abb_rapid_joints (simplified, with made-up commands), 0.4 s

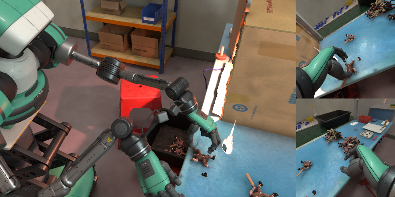R joints 62 33 -28 104 7 -100 107, 679 -268 897, 60 20 -77, 28 -96 -2, 12, tips 15 27 124, 15 66 125, 6 44 74, -10 40 66, -22 39 59. L joints 85 -1 -45 50 35 -65 28, 747 -51 826, 1 -20 -98, -98 20 -5, 48, tips 14 -15 125, 23 -78 125, 7 -78 125, -10 -40 66, -22 -39 60. Torso joints 126. Camera 650 -642 1493, -12 77 -63, 99 16 1
T_ROB_R: MoveAbsJ [62.0,32.8,-28.4,104.2,6.7,-99.8,107.2], v10, fine, tool0;
T_ROB_R: g_MoveTo 12.5;
T_ROB_R: Set_thumb [15.0,27.4,124.3];
T_ROB_R: Set_index [15.1,66.1,125.1];
T_ROB_R: Set_middle [6.2,43.7,74.4];
T_ROB_R: Set_ring [-9.9,40.2,66.1];
T_ROB_R: Set_little [-21.6,39.1,59.4];
T_ROB_L: MoveAbsJ [85.2,-1.3,-44.7,50.3,34.9,-65.2,28.1], v10, fine, tool0;
T_ROB_L: g_MoveTo 48.0;
T_ROB_L: Set_thumb [14.5,-15.3,124.7];
T_ROB_L: Set_index [23.3,-78.1,125.2];
T_ROB_L: Set_middle [6.8,-78.4,125.3];
T_ROB_L: Set_ring [-10.0,-40.1,66.1];
T_ROB_L: Set_little [-21.5,-39.3,59.8];
Set_torso [125.6];

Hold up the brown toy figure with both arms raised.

T_ROB_R: MoveAbsJ [63.5,31.3,-30.3,101.5,4.8,-100.4,107.4], v30, fine, tool0;
T_ROB_R: g_MoveTo 12.7;
T_ROB_R: Set_thumb [14.7,27.8,124.7];
T_ROB_R: Set_index [14.4,66.3,125.1];
T_ROB_R: Set_middle [5.9,43.6,73.6];
T_ROB_R: Set_ring [-10.0,40.1,65.7];
T_ROB_R: Set_little [-21.4,39.1,59.4];
T_ROB_L: MoveAbsJ [84.0,-2.0,-44.8,48.0,34.5,-62.3,27.4], v50, fine, tool0;
T_ROB_L: g_MoveTo 48.2;
T_ROB_L: Set_thumb [14.6,-15.0,124.8];
T_ROB_L: Set_index [23.3,-78.3,125.2];
T_ROB_L: Set_middle [6.8,-78.5,125.4];
T_ROB_L: Set_ring [-10.0,-40.2,65.3];
T_ROB_L: Set_little [-21.3,-39.3,59.8];
